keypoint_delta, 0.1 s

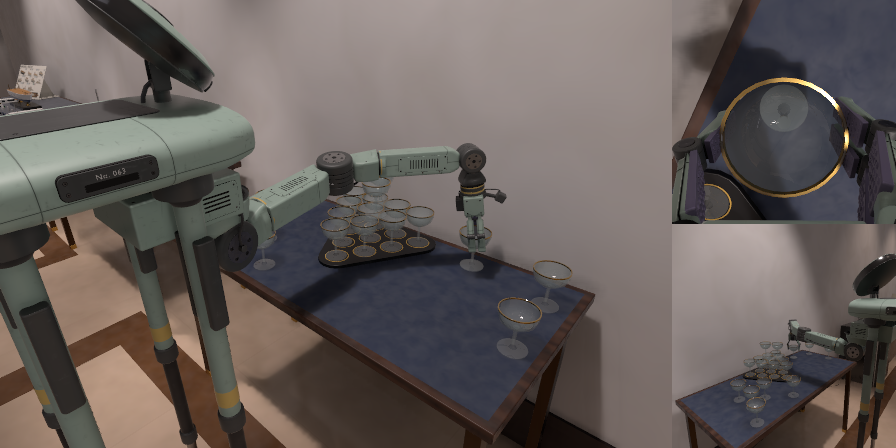R 387 606 1112, 17 99 -4, -25 0 -97, 87. Base. Camera 714, -1 44 90, 100 3 0

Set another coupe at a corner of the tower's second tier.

R484461517497500491502500507 B500500500
